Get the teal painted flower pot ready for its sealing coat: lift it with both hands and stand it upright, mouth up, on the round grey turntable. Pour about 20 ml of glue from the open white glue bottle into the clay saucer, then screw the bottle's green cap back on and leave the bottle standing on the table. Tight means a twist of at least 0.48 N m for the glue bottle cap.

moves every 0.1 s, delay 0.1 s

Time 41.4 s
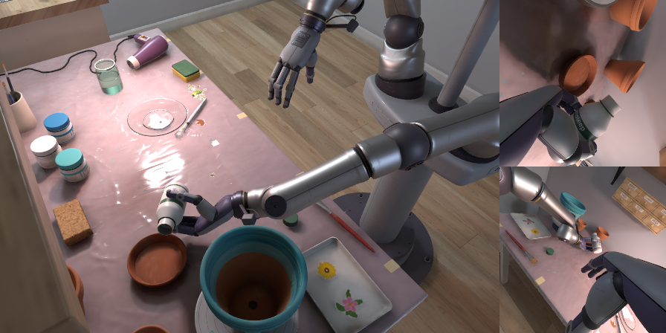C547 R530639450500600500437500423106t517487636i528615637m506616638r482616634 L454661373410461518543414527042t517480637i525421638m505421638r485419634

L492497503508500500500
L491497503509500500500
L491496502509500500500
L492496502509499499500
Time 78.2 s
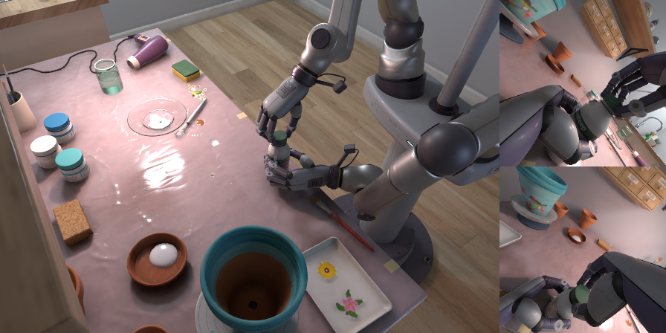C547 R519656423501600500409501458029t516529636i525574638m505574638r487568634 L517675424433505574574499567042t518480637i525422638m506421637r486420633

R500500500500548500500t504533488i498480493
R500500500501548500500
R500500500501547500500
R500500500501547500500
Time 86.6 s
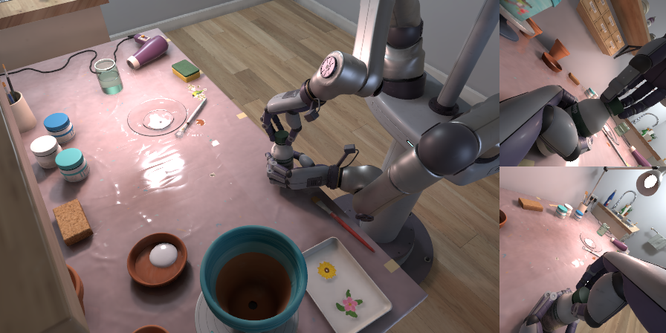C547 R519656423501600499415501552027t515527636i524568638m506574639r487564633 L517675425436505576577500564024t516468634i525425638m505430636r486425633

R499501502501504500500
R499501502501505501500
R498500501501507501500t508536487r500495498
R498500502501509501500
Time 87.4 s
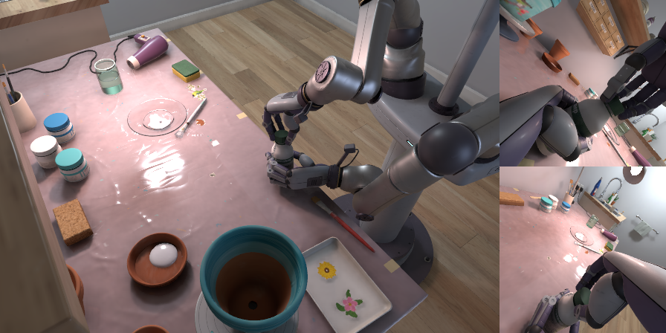C547 R519656423501600499426502567026t510527636i524566638m506574639r487566634 L518675426436506576577500564024t515468634i525425638m506430636r486425633

R498501502501511500500t516538487i499483493
R498501503501511501500
R499500503501510501500i499486494
R500500502501510500500
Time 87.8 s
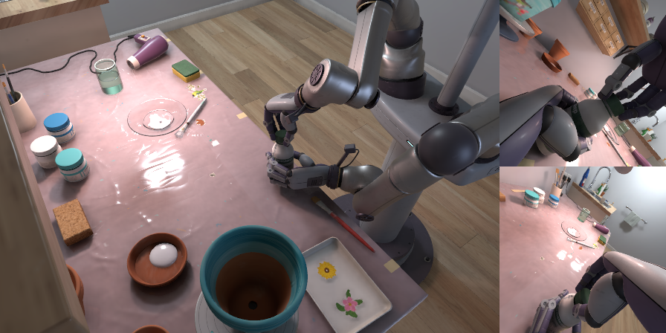C547 R518656423501600498436502577024t513527637i523563637m506573639r487567634 L518675426436506577577500564024t515468634i525426638m506430636r486425633

R499500502501511500500
R499500502501509500500
Rt515537486i499489495
R500500502501503501500
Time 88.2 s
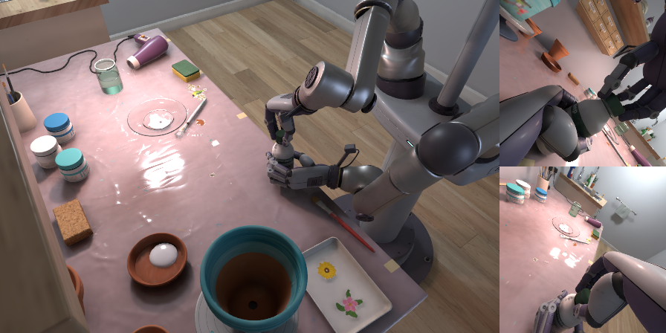C547 R518656423501600498446502584024t512527636i523562637m506573639r487568634 L518675426436506577577500564024t514468634i525426638m505430636r486425633

hold
Rt517538486i499490496
hold
hold
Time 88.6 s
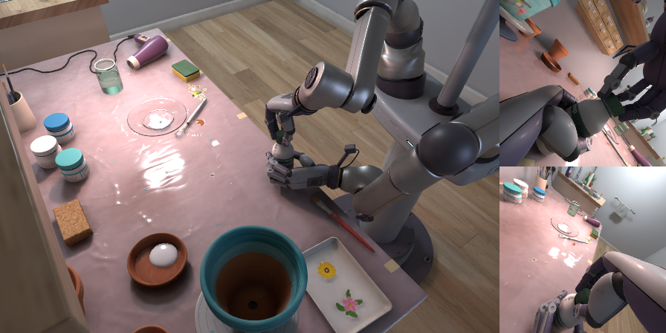C547 R518656423501600498447502585024t512527636i523562637m506573639r487568634 L518675426436506577577500564024t514468634i525426638m505430636r486424633

hold
hold
hold
Rt517538486m500486494r500491496
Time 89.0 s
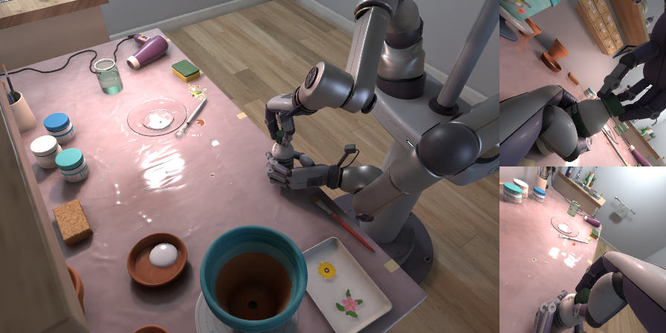C547 R519656423501600498447502584024t513527636i523562637m505573639r487568634 L518675426436506577577500564024t514468634i525426638m505430636r486424633

hold
R500500500500500500500
hold
Rt517538486
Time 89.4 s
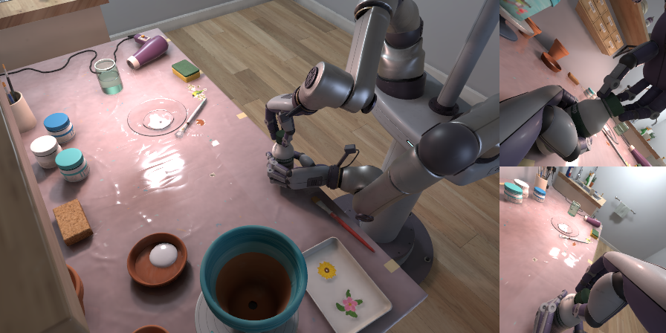C547 R519656423501600498446502584024t514527637i523562637m506573639r487567634 L518675426436505577577500564023t515468634i525426638m505430636r486424633

hold
Rt506526490i499491497r500493497
Rt494494503i500498500m500501501r500502501
Rt491479506i500501500m500509503r499507503
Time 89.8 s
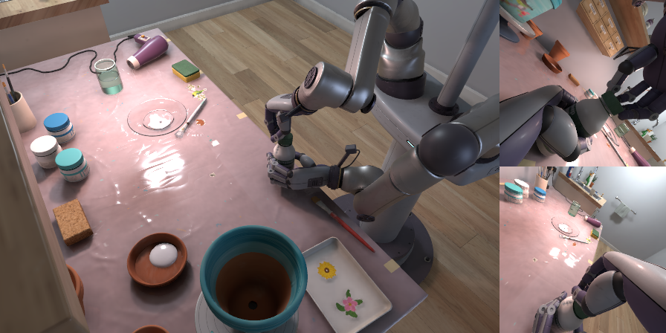C547 R518657423501600498446502584000t530552630i523560636m506564635r487560631 L518674425435505576576501565023t515468634i524427638m505430636r486424633

Rt491479506i500503500m500510503r499508503
Rt492482504i500505500m500509502r499508501
Rt494488502i501506501m500505501
Rt494488501i501508501m500505500r499507500
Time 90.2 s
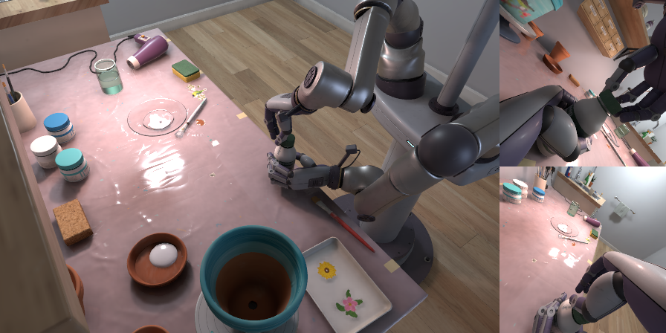C547 R518656423501600498447502585015t525537635i523562636m505573638r487568634 L518674425435504576576501565023t514468634i524428637m506430636r486424633

Rt491482501i501515501m500509499r499511500
Rt489475501i502520501m500513499r499512501
Rt488469500i502522501m500516500r499514501
Rt488470498i502517500m500513500r499515500
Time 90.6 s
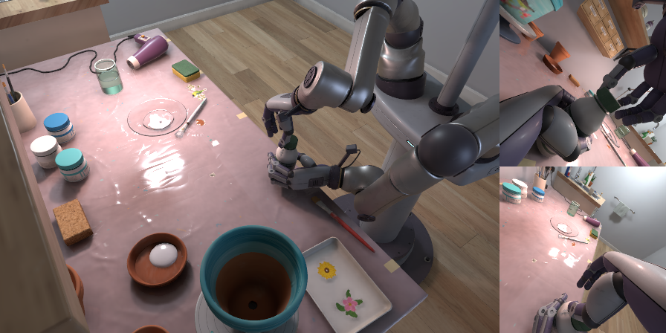C547 R518656423501600498447502585040t522523636i525577638m505583638r486579634 L518674425434505575576501566019t515467634i524431637m506432635r486423633

Rt489475497i501510500m500507500r499512500
Rt490484497 Lt503479494m500503500
R501501500501500500500t491493498
R500500501501501500500t495501499
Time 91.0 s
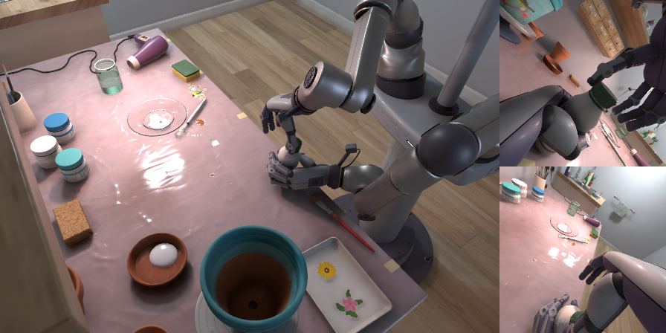C547 R518656423501600498447502585085t514493635i526594638m505595638r484594634 L518674425434505575575501566011t517462633i524435635m505434634r486423633

Rt498506500 Lt503478493i499514496m500504499r500503500
Rt500508501
R500499501t501511501 Lt502488498i500506499m500496501r500497501
R500498501t502510501 Lt500514505i502483504m500479504r499486502
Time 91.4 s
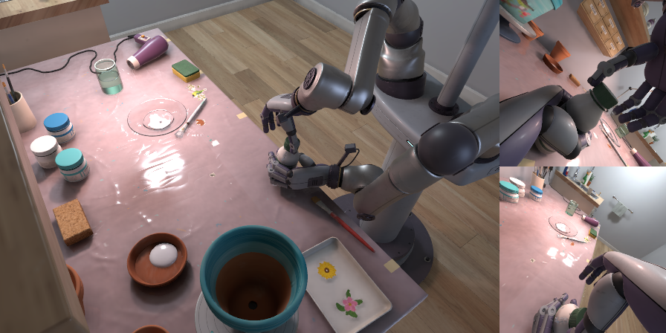C547 R518656424501600499448501586083t511494634i526594638m505595638r484595634 L518675425435505575576500566011t517462633i524434636m505435635r486424633

R499494501t502511501 L500500499t500537504i503469503m500463503r498477502
R500489500t503509501 Lt501538502i504462500m500469502r498480501
R501484502t503506501 Lt501534499i503471498m500480500r498483499
R502480505t503502501 Lt500515498i501487498m500489499r499489498
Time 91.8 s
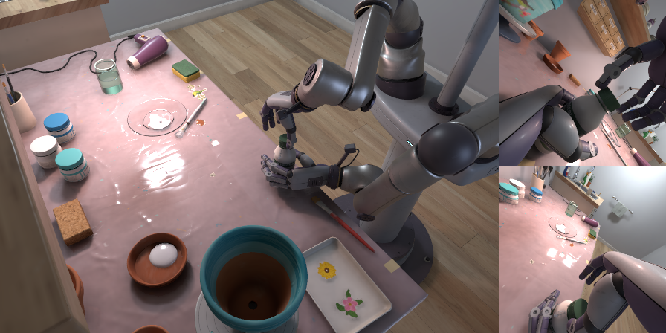C547 R518654424501600499448501586072t514506636i526594638m506595638r484595634 L518675425435505576576500565070t516491638i526406640m506404639r484404635

R505480510t502500501 Lt500504499
R508482516t501500501 Li500501500
R511484523
R513486528
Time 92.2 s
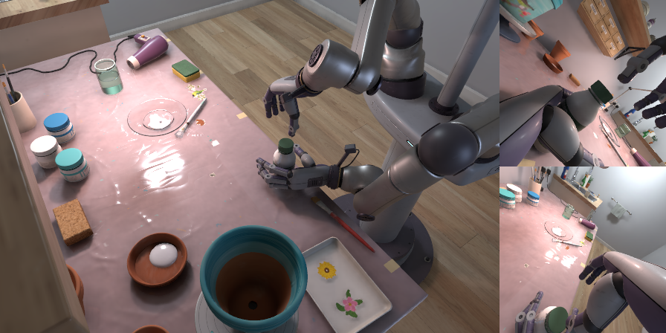C547 R520646428501600499448501585070t516508637i526594638m506595638r484595634 L518675425435505576576500565095t517505636i528393638m506393638r483393634

R514488530
R514488531
R513489528
R512490524 L501500499
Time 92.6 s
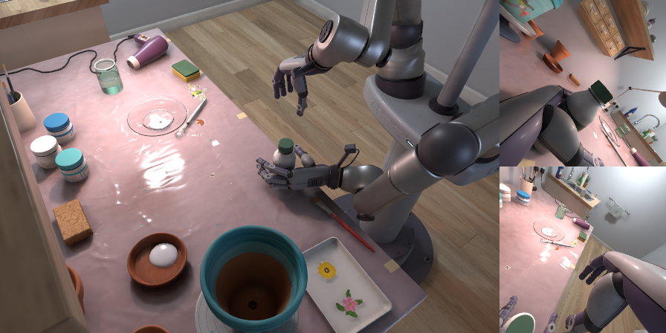C547 R526640441500600499448501585069t516508637i526594638m506595638r484595634 L518675425435505576576500565095t517504636i528393638m506393638r483393633

R508493517 L503500496
R505495511 L506499493
R503498506 L510499488
L513499485
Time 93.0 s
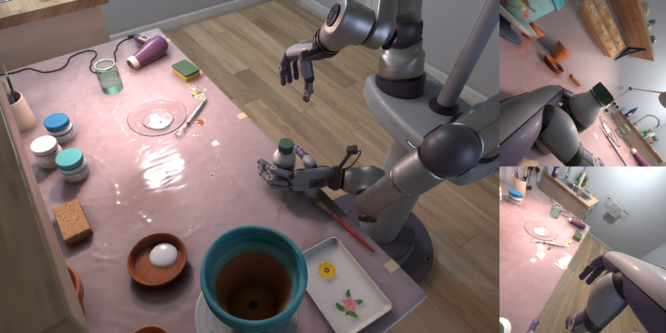C547 R530637449501600499448501585069t516508637i526594638m505595638r484595634 L519674423435505576576500565095t517504636i528393638m506393638r483393633

L514499483
L515499482
L516497481
L517495481
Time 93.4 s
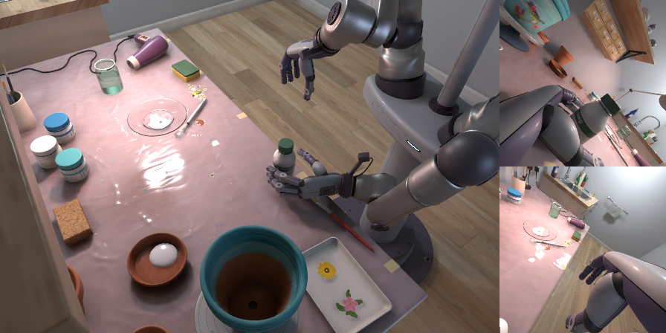C547 R530636450501600499448501585069t516508637i526594638m506595638r484595634 L525674416435505576576500565095t517504636i528393638m505393638r483393633

L516491481
L516487481
L515484483
L513484485
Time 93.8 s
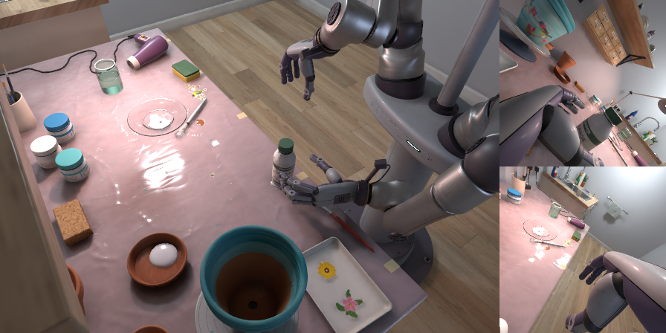C547 R530636450501600499448501585069t516508637i526594638m506595638r484595634 L532670408435505575576500565095t517504636i528393638m506393638r483393633

L509487489
L506490492
L503495496
hold
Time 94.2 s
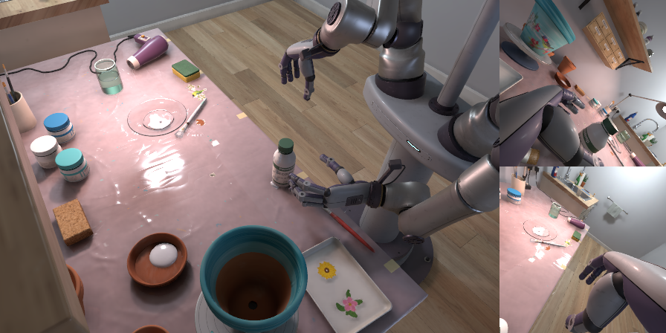C547 R530636450501600499448501585069t516508637i526594638m506595638r484595634 L537664403435505576576500565095t517504636i528393638m506393638r483393633

hold
hold
hold
hold
